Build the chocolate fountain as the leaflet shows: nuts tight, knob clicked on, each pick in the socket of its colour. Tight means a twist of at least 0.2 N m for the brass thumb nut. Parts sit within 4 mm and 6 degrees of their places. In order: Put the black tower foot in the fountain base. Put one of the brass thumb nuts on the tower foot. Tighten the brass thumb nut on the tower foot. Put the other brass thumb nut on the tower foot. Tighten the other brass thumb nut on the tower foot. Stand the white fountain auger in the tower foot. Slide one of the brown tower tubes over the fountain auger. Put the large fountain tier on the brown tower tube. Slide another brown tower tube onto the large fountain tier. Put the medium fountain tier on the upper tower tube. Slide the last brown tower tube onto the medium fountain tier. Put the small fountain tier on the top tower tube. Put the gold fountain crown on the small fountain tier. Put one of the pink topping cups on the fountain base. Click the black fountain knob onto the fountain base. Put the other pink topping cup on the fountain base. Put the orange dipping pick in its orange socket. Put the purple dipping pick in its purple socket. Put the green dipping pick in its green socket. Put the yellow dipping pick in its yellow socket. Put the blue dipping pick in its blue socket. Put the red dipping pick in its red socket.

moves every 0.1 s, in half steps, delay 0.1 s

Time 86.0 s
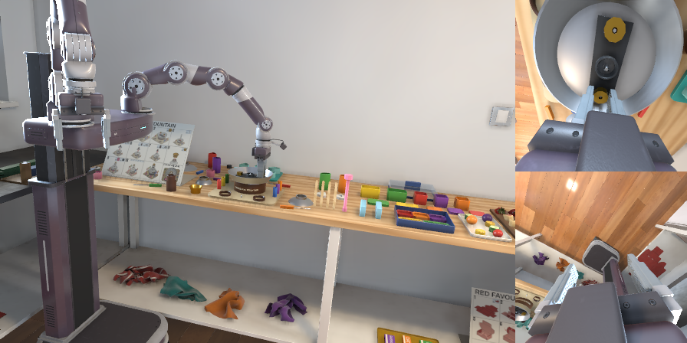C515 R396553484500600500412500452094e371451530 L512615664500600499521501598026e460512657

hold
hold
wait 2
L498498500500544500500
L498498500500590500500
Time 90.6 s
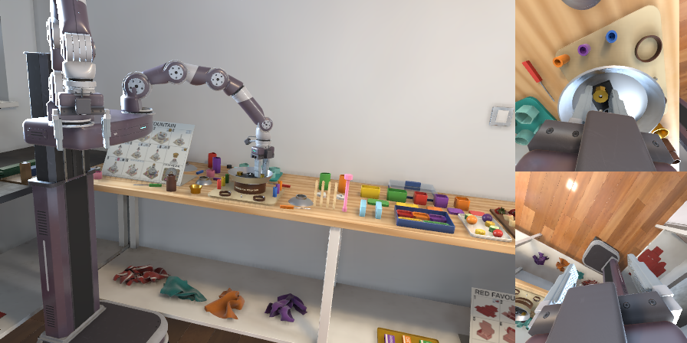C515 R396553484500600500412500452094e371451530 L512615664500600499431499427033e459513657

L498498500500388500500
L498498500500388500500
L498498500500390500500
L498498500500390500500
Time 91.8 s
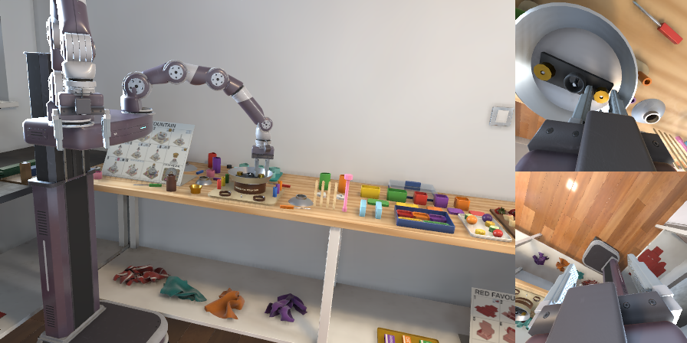C515 R396553484500600500413500452094e371451530 L511615664500600499600500510033e459513657

L498498500502388500500
L498498500502388500500
L498498500500390500500
L498498500500398500483
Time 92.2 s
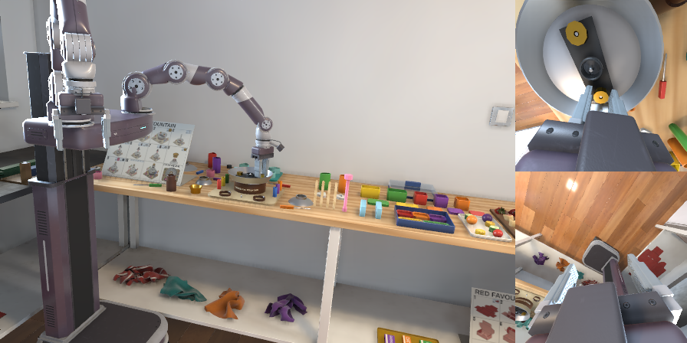C515 R396553484500600500412500452094e371451530 L511615664500600500562500579033e459513657

L498498500500434500500
hold
L498498500500496500500
hold
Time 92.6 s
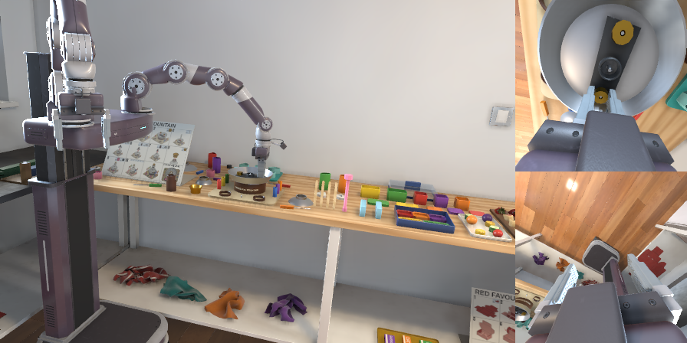C515 R396553484500600500412500452094e371451530 L511615664500600499517501598025e459513657

hold
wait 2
Re500502500 L498498500500546500500e506496500
L498498500500590500500
L498498500500610500500
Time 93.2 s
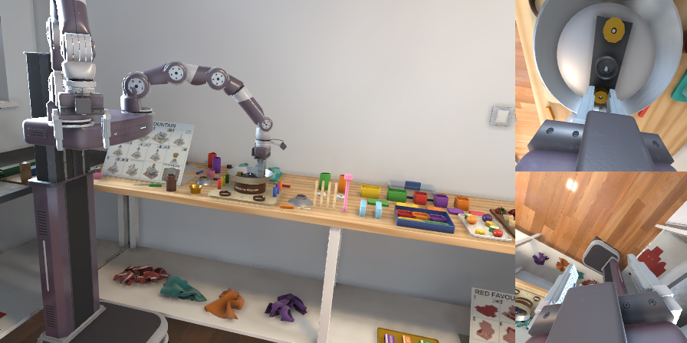C515 R396553484500600500413500452094e371451530 L511615664500600499538501593025e460512657

L498498500500610500500
L498498498498612500500
L496498498498612500500
L496498498498612500500
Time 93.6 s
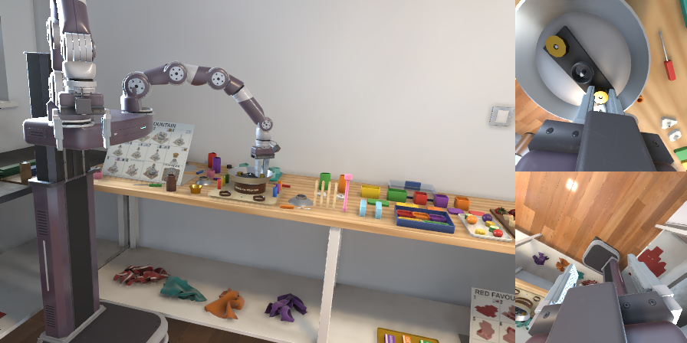C515 R396553485500600500413500452094e371451530 L512615665500600500593500537025e460512657

L496498498498610500500
L496498498498610500500
L496498498498610500500
L494498498498612500500
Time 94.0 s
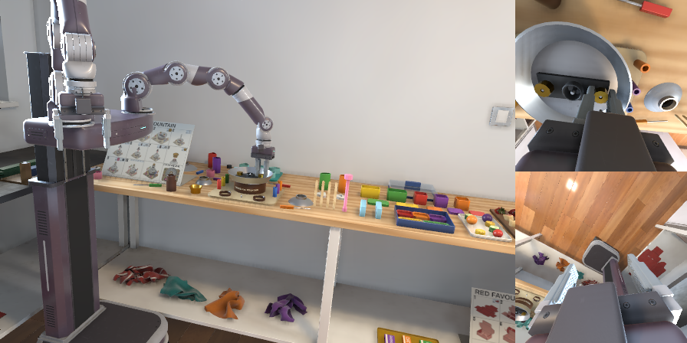C515 R396553485500600500413500452094e371451530 L512615665500600500595500468025e460512657

L494498498500612500500
L494498498500610500500
L494498498500610500500
L494498500500612500500
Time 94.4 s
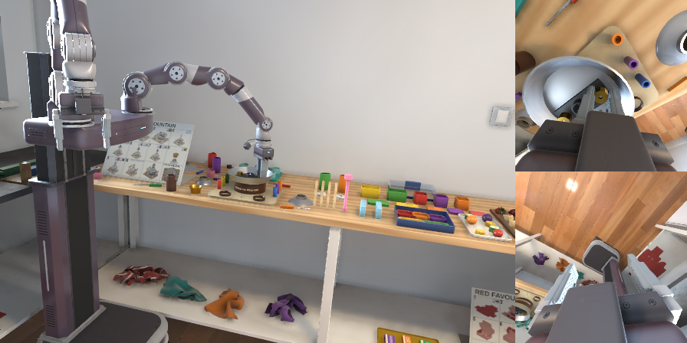C515 R396553485500600500412500452094e370451530 L512615664500600500533500406025e460512657

L494498500500612502500
L494498500500612502500
L494498500500610500500
L494498500498610500500
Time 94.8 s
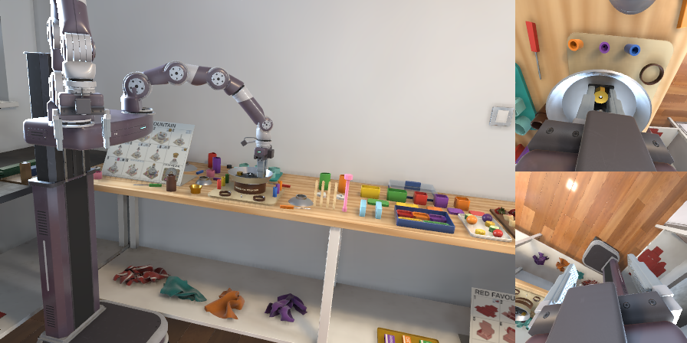C515 R396553484500600500412500452094e370451530 L512615664500600500454500411025e460512657

L494498500500610500500
L494498502500612500500
L494498502500612500500
L494498502500610500500
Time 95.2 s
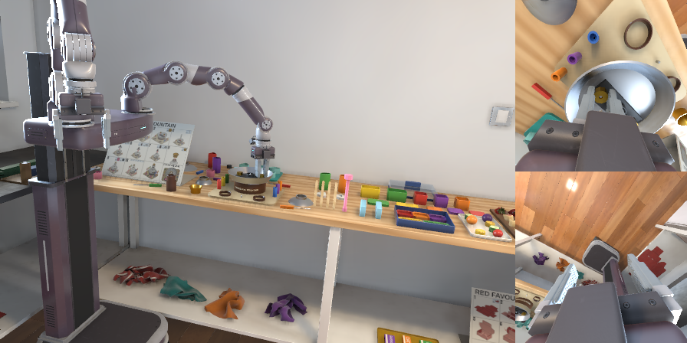C515 R396553484500600500412500452094e370451530 L512615664500600499404500472025e460512657

L494498502500610500500
L496498502500612500500
L496498502500612500500
L496498502500610500500
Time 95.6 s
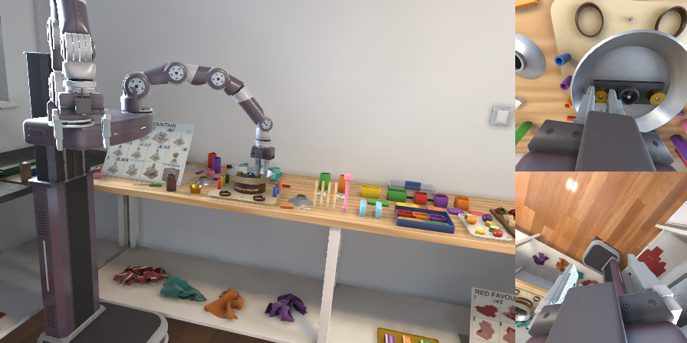C515 R396553484500600500412500452094e370451530 L512615664500600499413500550025e460512657

L496500502500604500510
L496498502500566500508
L498498502500518500500
L498498500500460500500
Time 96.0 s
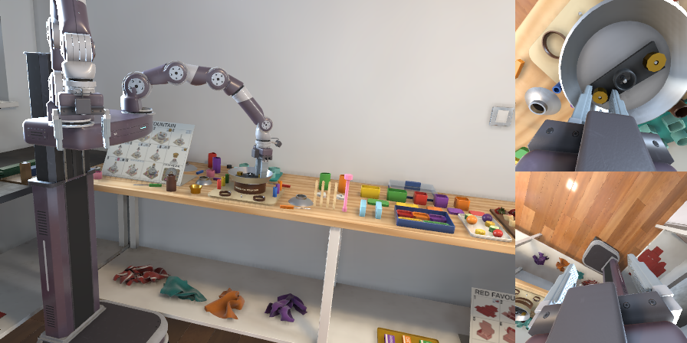C515 R396553485500600500413500452094e370451530 L511615665500600500455500590033e460512657

L498498500500418500500
L498498500500398500500
L498498500500394500500
L498498500500392500500
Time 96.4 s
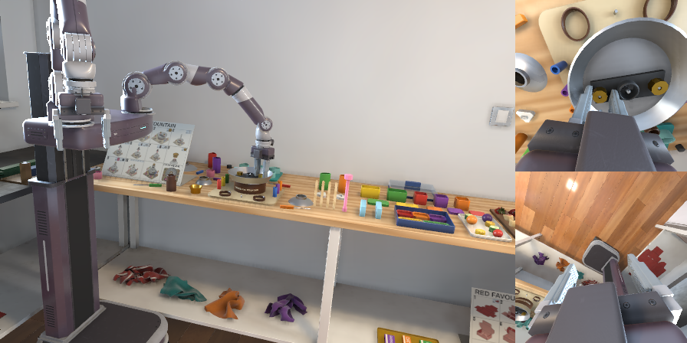C515 R396553484500600500413500452094e371451530 L511615665500600499414500551033e460513657

L498498500502392500500
L498498500502394500500
L500498498500394500500
L500496500500394500500
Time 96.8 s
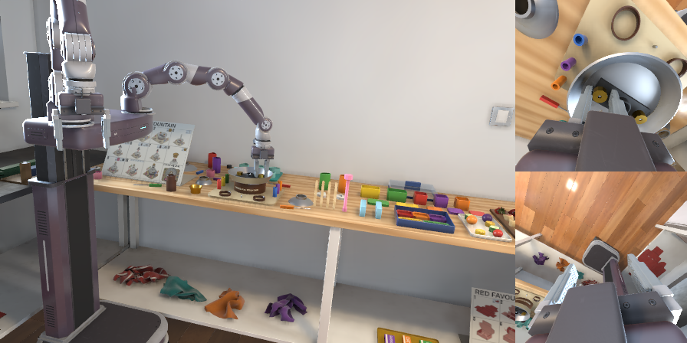C515 R396553484500600500412500452094e371451530 L511615664500600500403500476033e460512657

L498498500500394500500
L498498500500394500500
L498498500500394500500
L498498500500394502500
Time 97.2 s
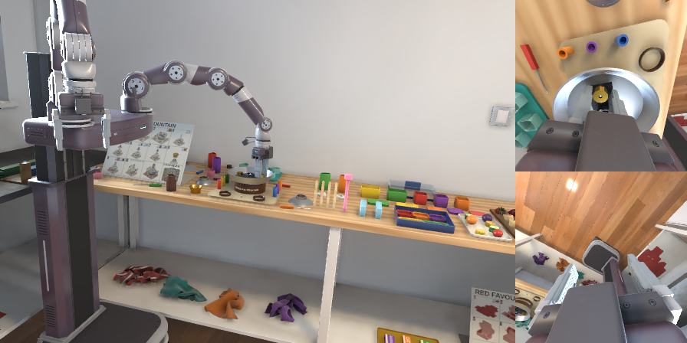C515 R396553484500600500412500452094e371451530 L511615664500600500439500420033e460512657

L498498500500394502500
L498498500500394500500
L498498500500394500500
L498498500500394500500
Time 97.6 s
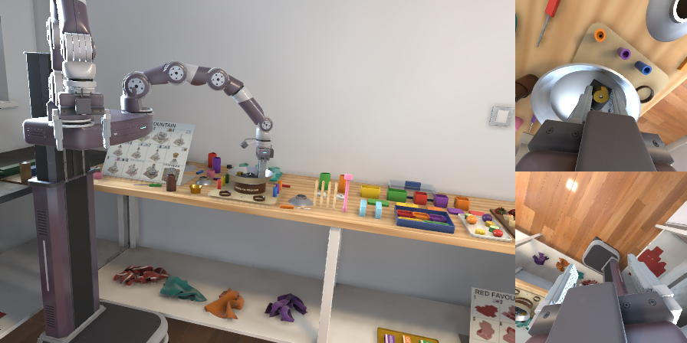C515 R396553484500600500412500452094e371451530 L512615664500600499522499402033e460513657

L498498500500394500500
L498498500502394500500
L498498500502394500500
L498498500500392500500
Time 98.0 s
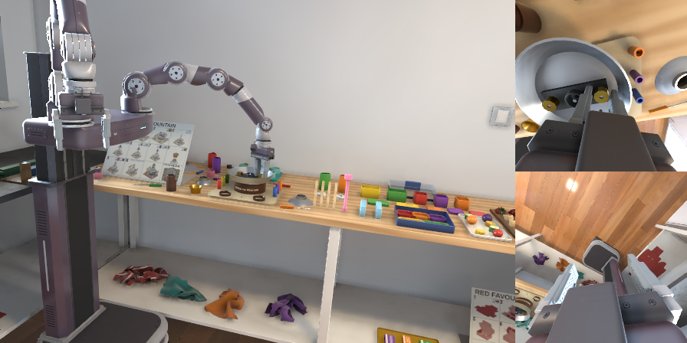C515 R396553485500600500412500452094e371451530 L511615664500600500584500445033e460513657

L498498500500394500500
L498498500500394500500
L498498500500394500500
L498498500500394500500
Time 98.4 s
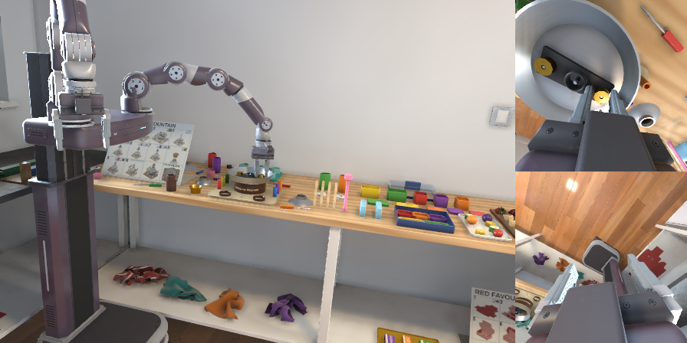C515 R396553484500600500412500452094e371451530 L511615664500600499598500519033e460513657

L498498500500400500483
L498498500502436500500
hold
L496498500500498500500
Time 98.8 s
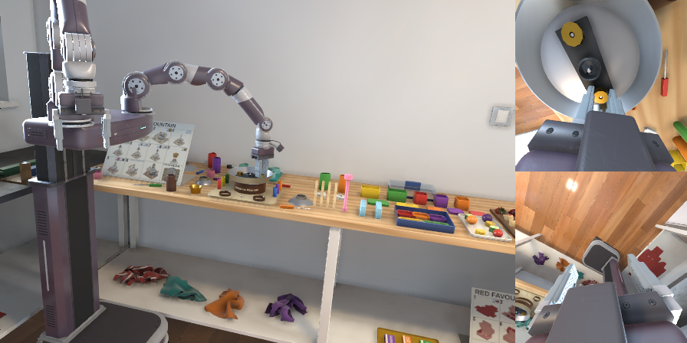C515 R396553484500600500412500452094e371451530 L512615664500600500572500569026e460513657

hold
hold
L496498500500546500500
L496498500500592500500
L496498500500612500500
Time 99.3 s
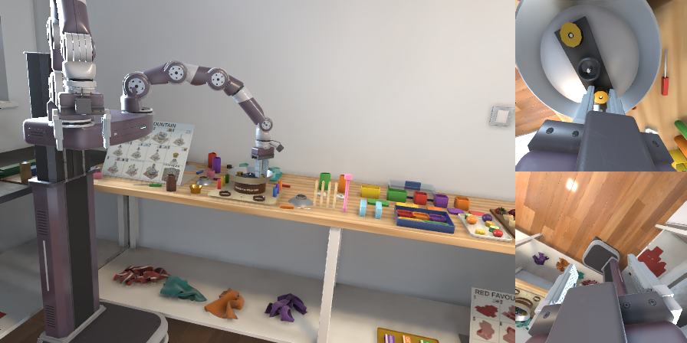C515 R396553484500600500412500452094e370451530 L512615664500600500579500561026e460513657

L496496500498614500500
L496496500498616500500
L496496500498616500500
L496496500500616500500
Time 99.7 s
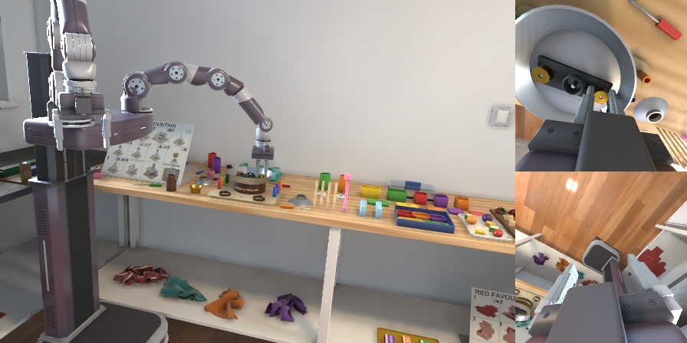C515 R396553485500600500412500452094e370451530 L512615664500600500599500484026e459513657

L496496500500614500500
L496496500498614500500
L494496500498616500500
L494496500498616500500
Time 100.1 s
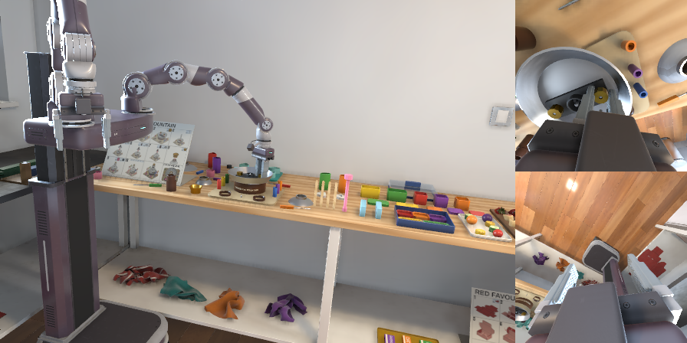C515 R396553485500600500412500452094e370451530 L512615664500600500556500417026e460513657

L494496500498614500500
L494496500498614500500
L494496500498616500500
L494496500498616500500
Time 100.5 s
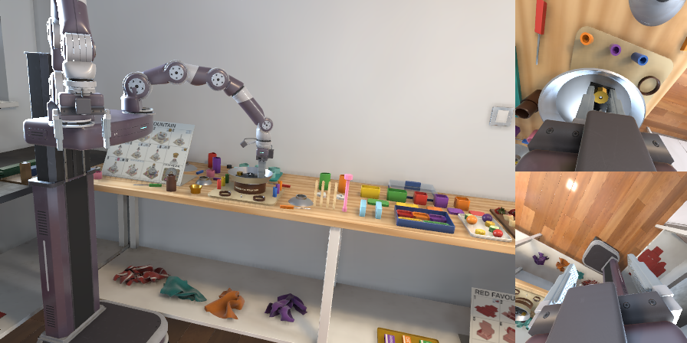C515 R396553484500600500412500452094e370451530 L512615664500600500477500403026e459513657

L494496500498612500500
L494496502498596500500
L494496502500580500500
L494496502500572500500
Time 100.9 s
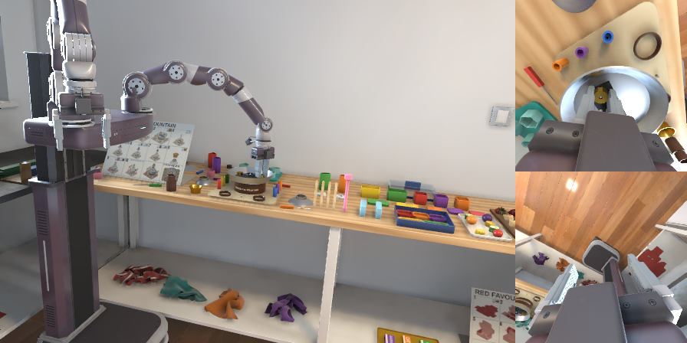C515 R396553484500600500412500452094e370451530 L512615664501600499416500446026e459513657

L496496502500570502500
L496496502500570500500
L496496502500570500500
L496496502500570500500
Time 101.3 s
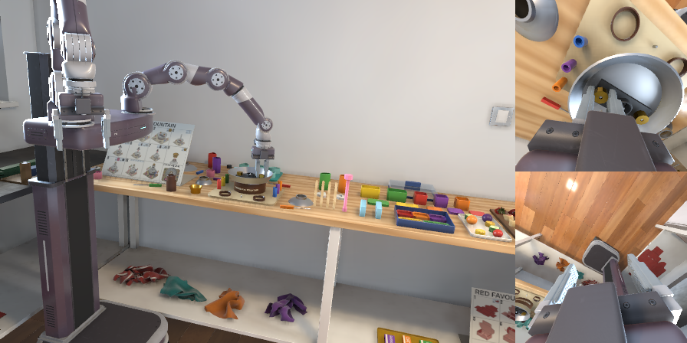C515 R396553484500600500412500452094e370451530 L512615664500600499400500493026e459513657

L496496502500572500500
L496496500500574500500
L496496500500570500500
L494496500500552500500
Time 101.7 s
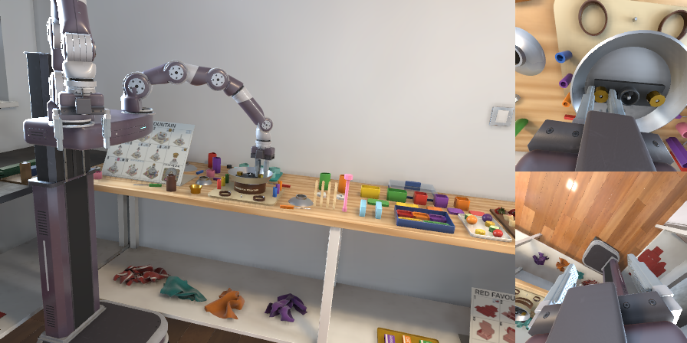C515 R396553485500600500413500452094e370451530 L512615665500600499409501542026e459513657

L498498500500492500500
L498498500500476500500
hold
hold
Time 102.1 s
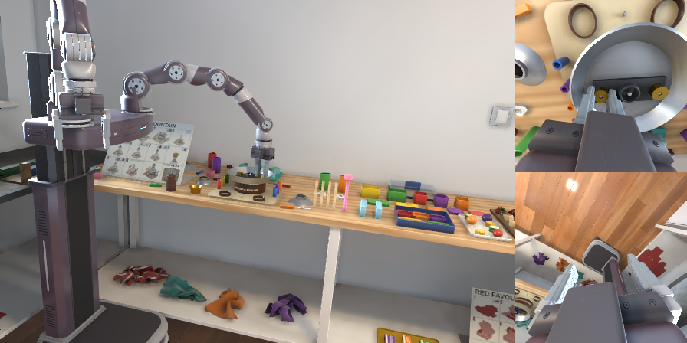C515 R396553484500600500413500452094e370451530 L512615664500600499413501550025e459513657

hold
L498498500500506500500
L498498500500512500500
L498498500500512500500
hold
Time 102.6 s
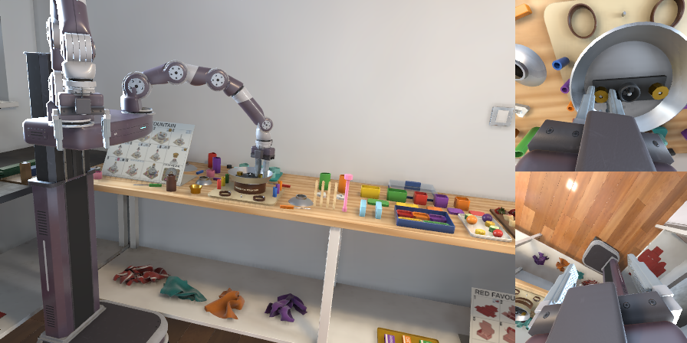C515 R396553484500600500413500452094e371451530 L512615664500600499414501551025e459513657

hold
L498498500500504500511
hold
hold
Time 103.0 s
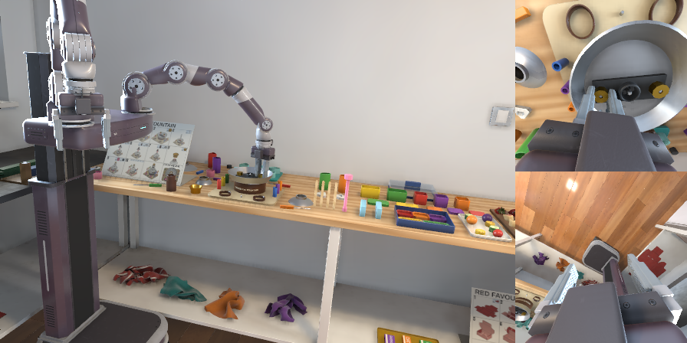C515 R396553484500600500413500452094e371451530 L512615664500600499416500553030e459513657

hold
hold
hold
L498486500
L496470500
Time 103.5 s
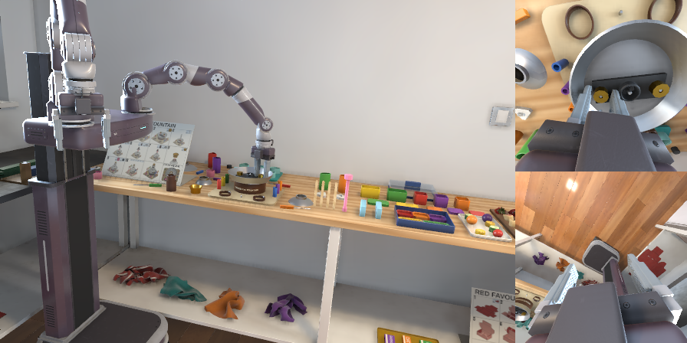C515 R396553484500600500412500452094e371451530 L512615664500600499416500555036e459513657

L494446500
L492426502498496500507
L480408507494486498500
L469406514490478498500
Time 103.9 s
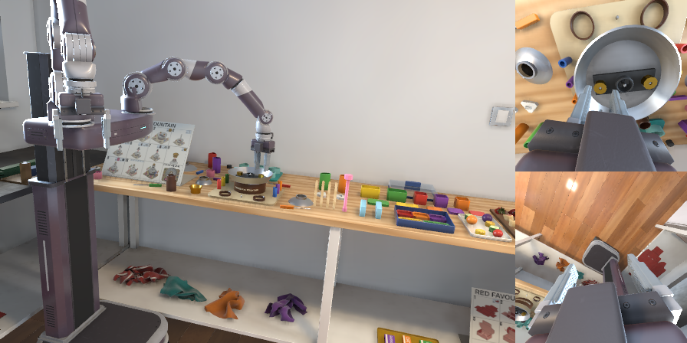C515 R396553484500600500412500452094e371451530 L511605665500600499416501554041e458505657

L461424520488470497500
L463448524486466497500
L467468526486464497500
L473476527488462495500
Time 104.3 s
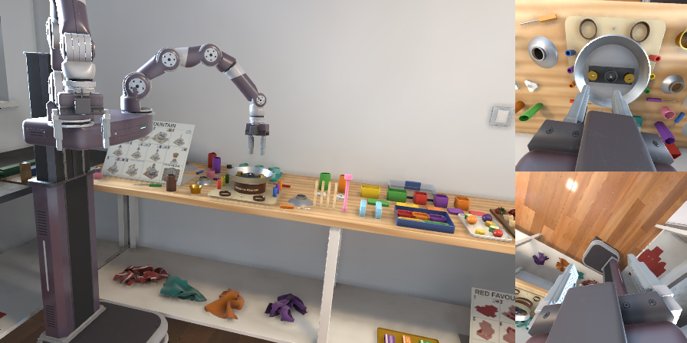C515 R395553484500600500412500452094e371451530 L505591667504600492408506539043e450489661

L477484529490462492500
L480488533490464492500
L482490535492464492500
L486490537494462492500
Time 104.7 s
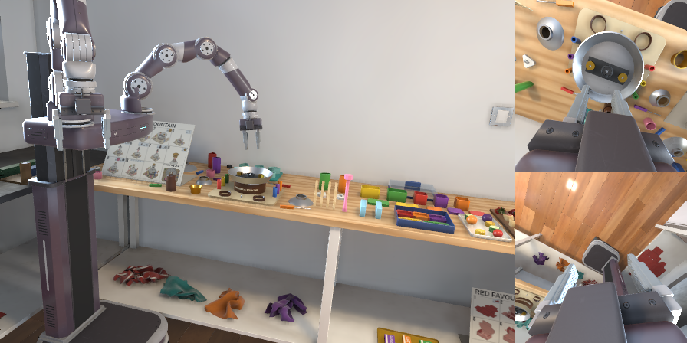C515 R396553484500600500412500452094e371451530 L500587673512598486402513512043e444483667

L486492539496462492500
L486494541496462492500
L486494543498462492500
L486496545498462492500
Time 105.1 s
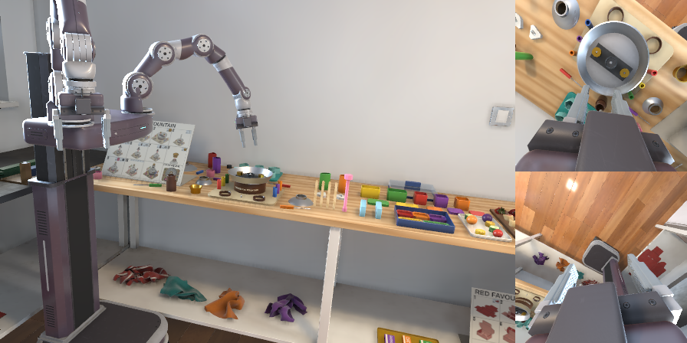C515 R396553485500600500412500452094e371451530 L497585681521597485403519484043e440481671

L486494549500462492500
L484494551500462492500
L483494553502462492500
L481496555502462492500
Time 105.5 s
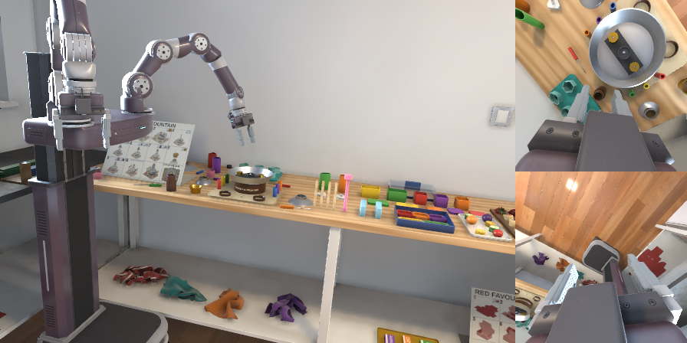C515 R396553485500600500412500452094e371451530 L495584693531595492414524454043e436479675

L479494557502462492500
L477494557504460492500
L477494559504460494500
L475494559504462494500
